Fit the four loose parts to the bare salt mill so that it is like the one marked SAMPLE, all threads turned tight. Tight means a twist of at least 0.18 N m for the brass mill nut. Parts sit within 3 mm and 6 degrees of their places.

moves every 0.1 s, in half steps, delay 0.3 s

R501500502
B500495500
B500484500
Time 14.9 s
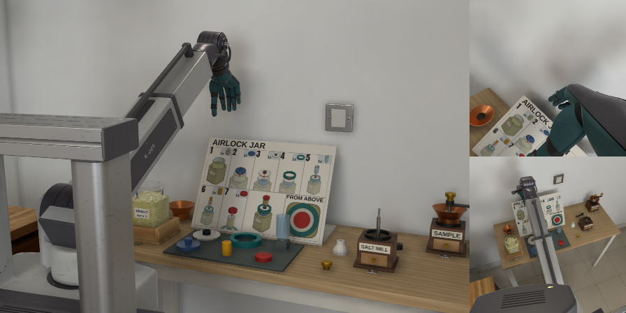C512 R489555693500600500529500596093t515490622i521603619m504605623r487605619l472601598e476518646

B500469500
B500456500
B500447500
B500444501
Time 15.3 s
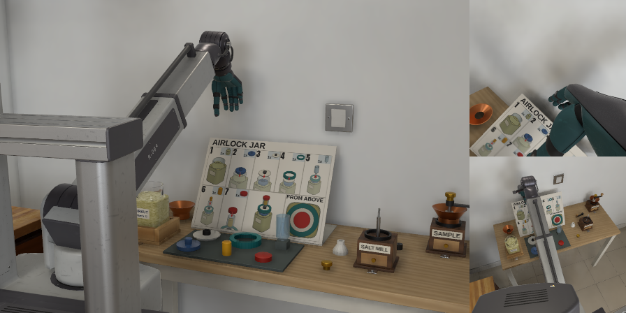C512 R495555692500600500529500596093t515490622i521603619m504605623r487605619l472601598e483518644

B500445501
B500452500
B500464500
B500478500
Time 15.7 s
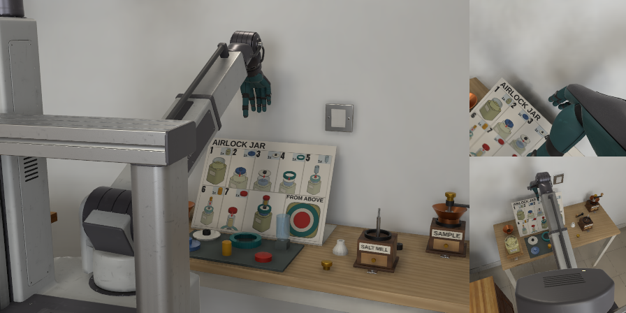C512 R518555685500600500529500596093t515490622i521603619m504605623r487605619l472601598e504518637

hold
hold
hold
hold
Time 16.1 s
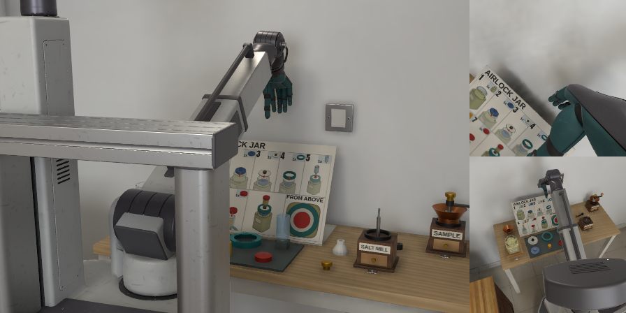C512 R528555682500600500529500596093t515490622i521603619m504605623r487605619l472601598e514518634

hold
Rr500499500
Ri501500500m501500500r500485503l500495503
Ri502500500r500456498l502473507
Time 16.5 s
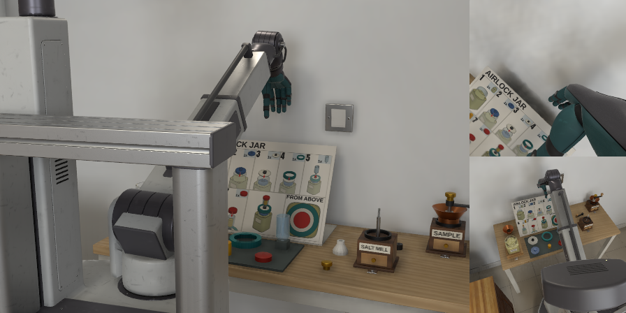C512 R527555682500600500529500596093t515490622i521603619m504605623r487605619l472601598e514518634

Ri502500500m502500500r503435474l506447497
Rr504445459l509442476
Rr503472466l507461470
Rr501494483l504484477
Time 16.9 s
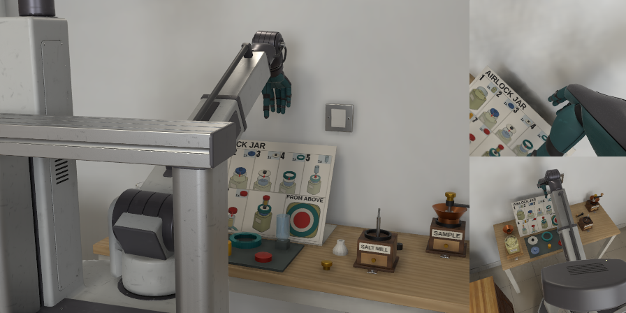C512 R527555682500600500529500596093t515490622i523603619m505605623r487561617l473573606e514518634

Rr500498496l502496491
R502502499t500502500i500499500m500499500r501498494l502498493
R510514490t500505500i500496501m500495500
R523530477500504500500t500508500i500493502m500492500
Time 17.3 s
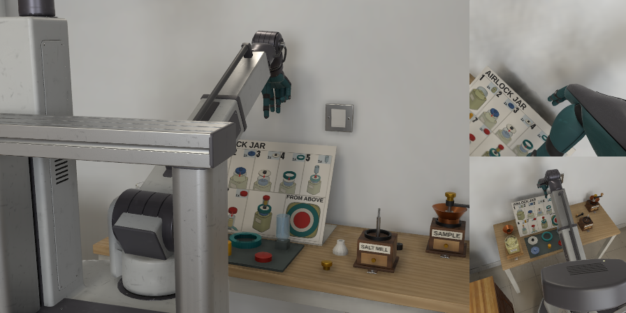C512 R527555682500600500529500596093t515490622i523603619m506605623r491533583l480534576e514518634

R535548460500510500500t500510500i500491503m500490500r500500499
R543564447500518500500t500511500i500491503m500489500
R548570444500524500500t500511500i500491502m500489500
R550572442498528501500t500511500i500492501m500489500
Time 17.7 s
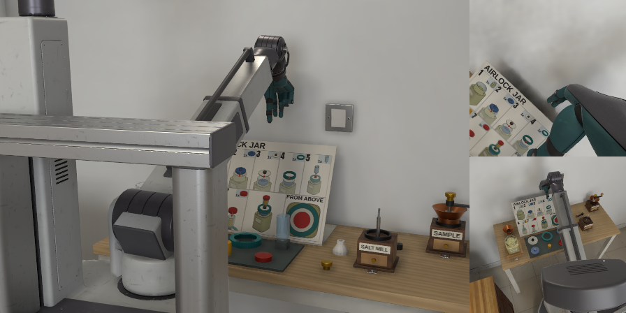C512 R531561677500600501532499595084t515498622i523597621m506597623r492531578l481533571e516523629

R550572442498530501500t500509500i500491501m500489500
R549574441499532498500t500507500i500490500m500489500
R549574441499534498500t500505500i500490500m500489500
R548574444499536498500t500505500i500492500m500495500
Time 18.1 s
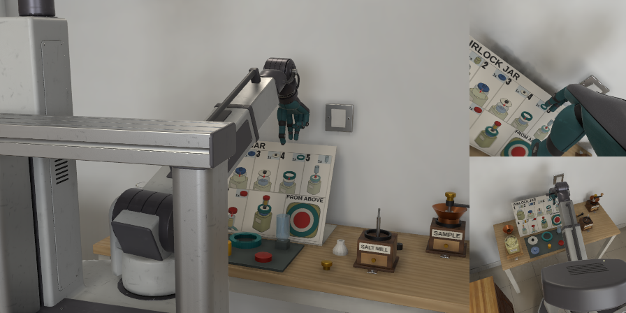C512 R541576664499600501550500586058t515511622i523585623m506583623r492531578l481533571e520537619

R550574442499536498500t500506500i500492500m500495500
R548574444499536498500t500507500i500496500
R548574444497536500500t500499499i500495499
R547576445497534500500t501510497i500492499m500492498r500499497l501499498
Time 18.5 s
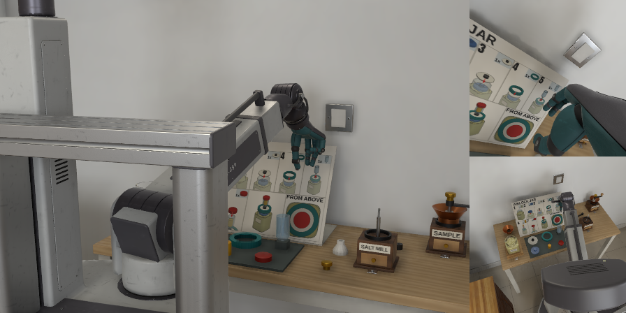C512 R552593652500600501571500571041t515518622i523574623m506574623r492531578l481533571e522551609

R548578446499532498500t500501500i501500500m500499500r499500500l501500500
R544578449499530498500t499502500m500501500
R543580450500528500500t499499501i500504500r500501501
R537580456500526500500
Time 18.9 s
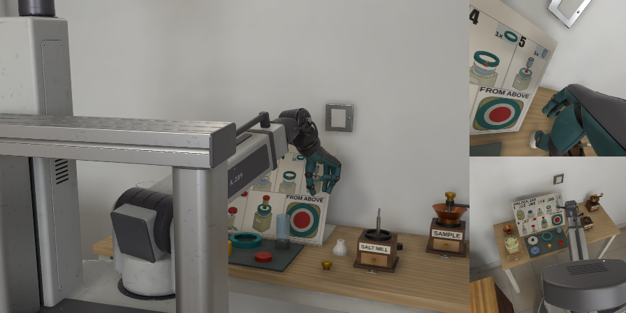C512 R562609639500600500586500550027t516525621i523567623m506567622r491531577l482532570e525565602

R528570470499518498500
R514556485497510500500
R507532495
R502512499499502498500
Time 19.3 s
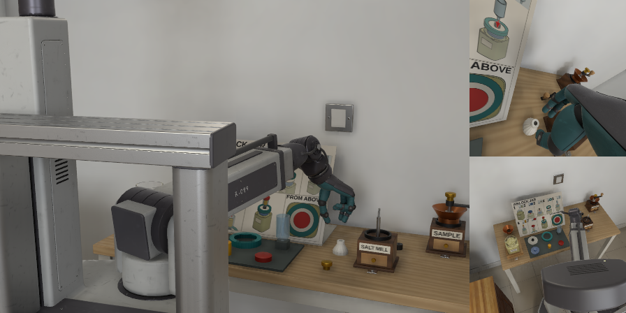C512 R570626630500600501594500534032t515524622i524571623m506571623r491532578l482533570e529578598

hold
R500500503
hold
hold
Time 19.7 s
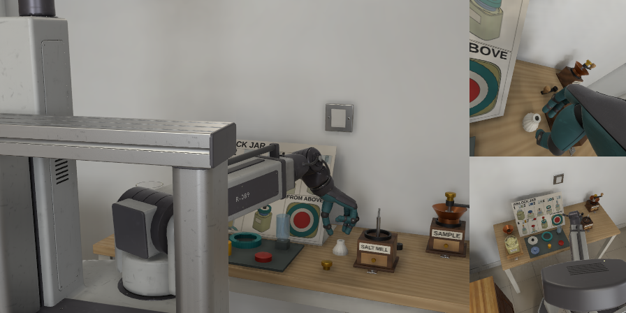C512 R571630629500600500595500532032t515524622i524571623m506571623r492532578l482533570e529582598

R501500502
R502500503
hold
hold
hold
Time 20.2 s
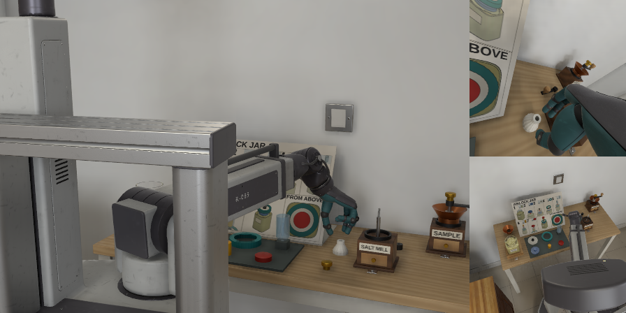C512 R571630629500600500595500532032t515524622i524571623m506571623r492532578l482533570e529581598

R509516509
R516532516
R515542514
R507542507
R501526502
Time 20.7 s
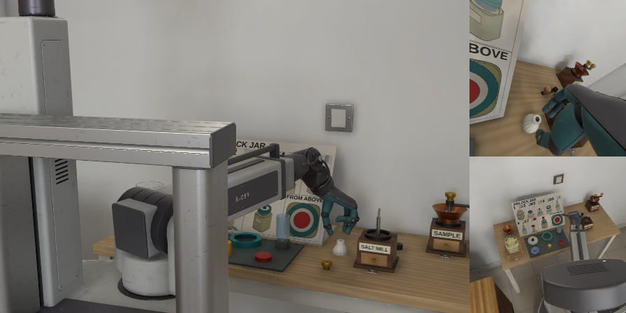C512 R572632630500600500595500532032t515524622i524571623m506571623r492532578l482533570e531584600

R500510500
hold
Rt500502500m500499500
Rt500505500i500497500m500495500
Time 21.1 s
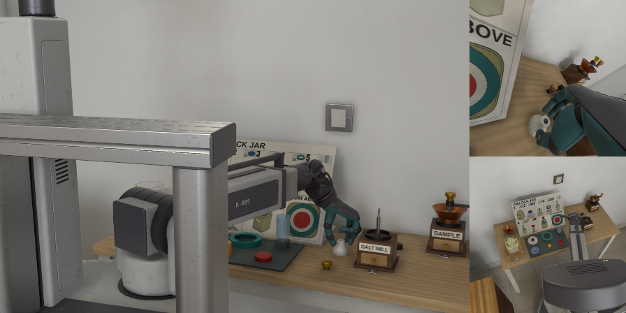C512 R573639632500600500595500532032t515524622i524571623m506571623r492532578l482533570e532589600

hold
Rt500504500m500495500
Rt500504500i500497500m500495500
Rm500495500
Rt500504500i500497500m500495500
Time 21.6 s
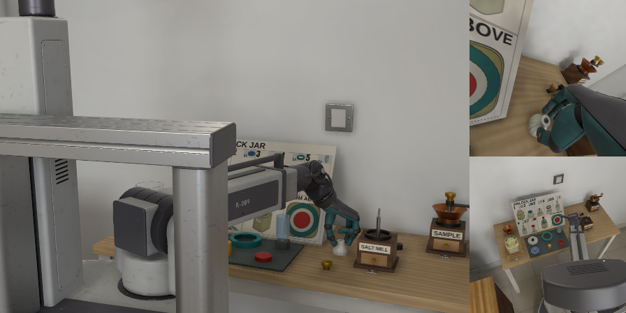C512 R573639632500600500595500532024t515529622i524568623m506566623r492532578l482533570e532589600

Rt500504500i500497500m500495500
Rt500499500i500497500m501500500
Ri500497500m500501500
Ri500497500
Ri500497500
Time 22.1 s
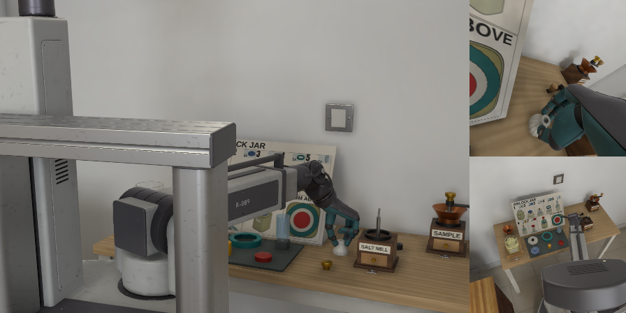C512 R573639632500600500595500532016t515532622i524564623m506561623r492532578l482533570e532589600

Ri500499500
Rt500505499m500497499r500499499
Rt500508498i500498499m500496498r500499496l501499497
Rt500506499i500499500l501499496
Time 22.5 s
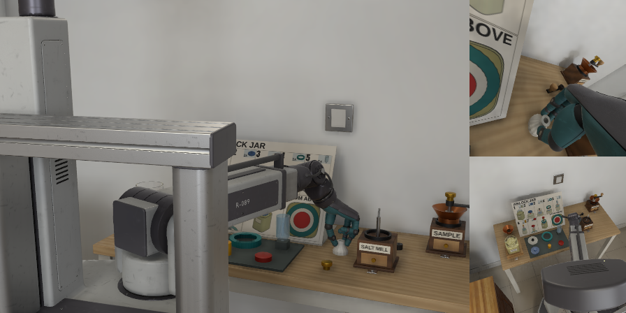C512 R573639632500600500595500532017t515530622i524562623m506562623r492532578l482533570e532589600

Ri499498500m500497499r500499496
Rt501506498i499497499m500497499r500499496l501499496
Rt501507498i499496499m500496499r500499496l502500496
Rt501508498i499496499r500499496l502500496
Rr500499496l501500496
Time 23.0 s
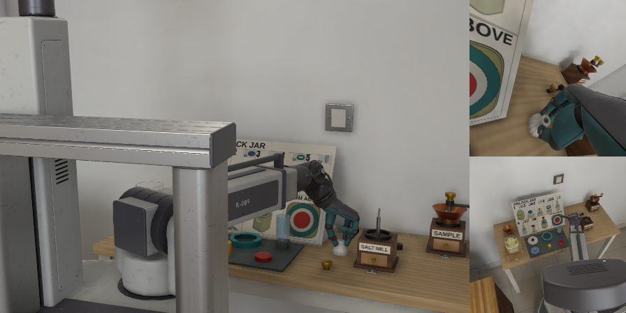C512 R573639632500600500595500532014t515532622i524562623m506560623r492530574l482531566e532589600

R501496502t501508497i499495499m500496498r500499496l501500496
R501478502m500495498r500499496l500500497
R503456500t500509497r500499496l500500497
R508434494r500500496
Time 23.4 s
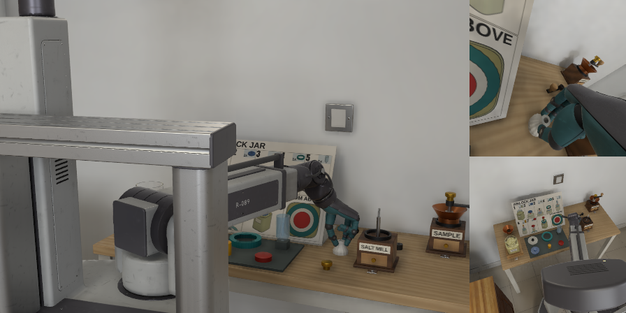C512 R573639632500600500595500532014t515533622i523562623m506560623r492529570l483531561e532589600

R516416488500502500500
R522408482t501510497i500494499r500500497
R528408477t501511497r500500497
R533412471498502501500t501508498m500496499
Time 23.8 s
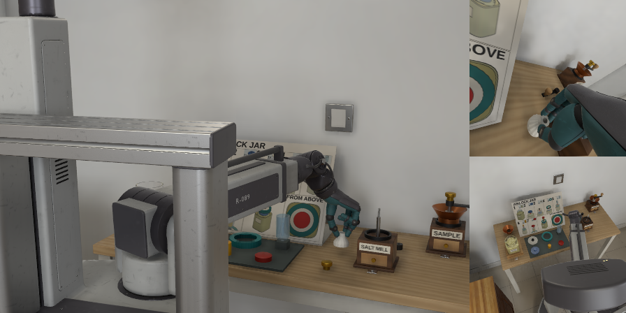C512 R574627631500600500595500532013t515533622i523562623m506559622r492528566l483531557e533578599

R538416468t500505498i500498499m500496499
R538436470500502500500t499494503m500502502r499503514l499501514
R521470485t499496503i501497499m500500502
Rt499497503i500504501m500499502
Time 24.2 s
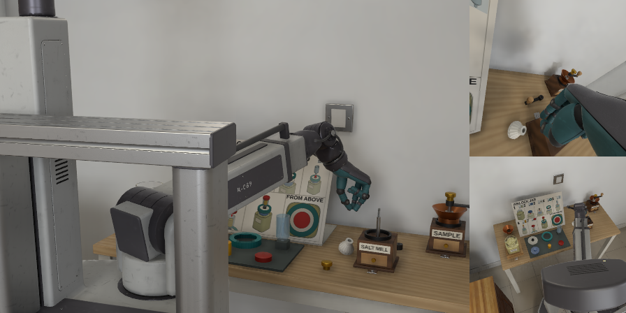C512 R581608625500600500595500531000t516544619i523556621m506554621r492528564l483531557e539562595

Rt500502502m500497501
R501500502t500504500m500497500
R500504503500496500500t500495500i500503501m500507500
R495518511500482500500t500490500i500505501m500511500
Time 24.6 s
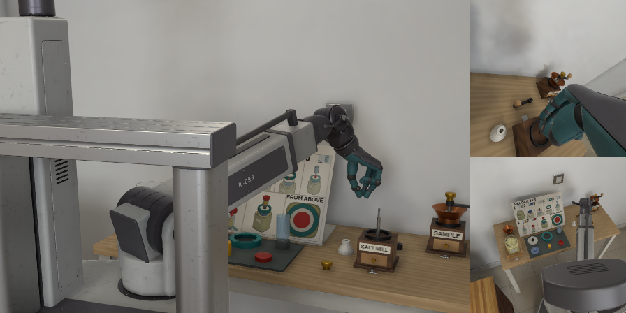C512 R584602622500600500595500530000t515540622i524556621m506554623r491531578l482532570e541559593

R493530517500468500500t500487500i500508501m500514500
R493534517500454500500t500487500i500510501m500512500
R492534516500446500500i501509500m500508500
R493530515501442502500
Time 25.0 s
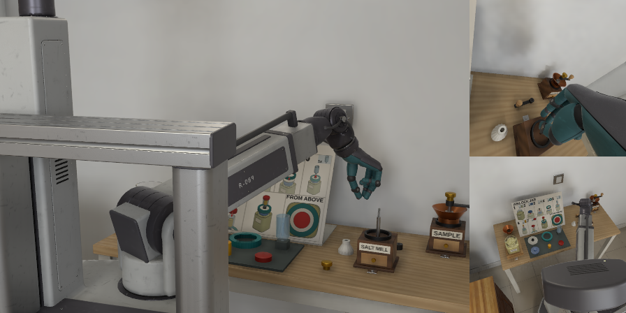C512 R584604623500600500592500538012t515535622i523562623m506561623r491531578l482532570e542561592

R492528513501442502500i500501499
R494528512500444500500
R495528511500444500500
R497528510501442502500
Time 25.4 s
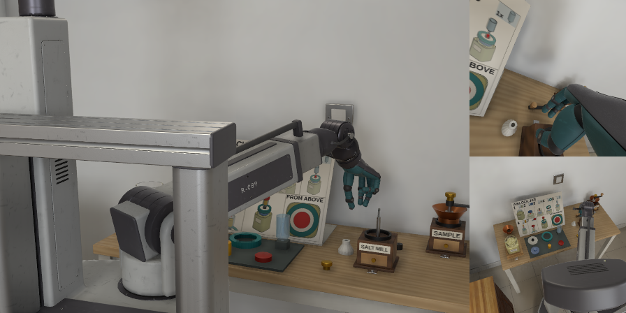C512 R582611626500600499570501571032t515525622i524572623m506571623r491531578l482532570e547567588

R495528511501442502500
R497530510501442502500
R497530510501442502500
R496534508501442502500
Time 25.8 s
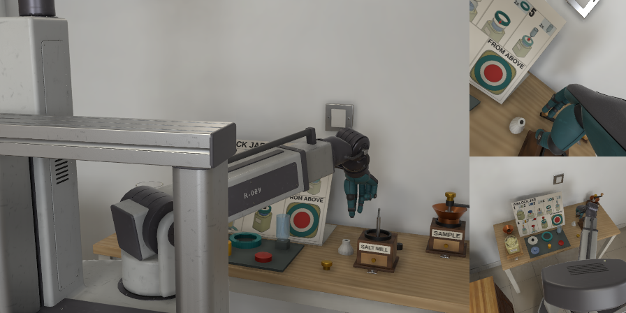C512 R581617628500600499535501594032t515524622i524571623m506571623r491531578l482532570e556571587

R497536507501446502500
R499538506501454502500
R500536503500466500500
R501520502500482500500
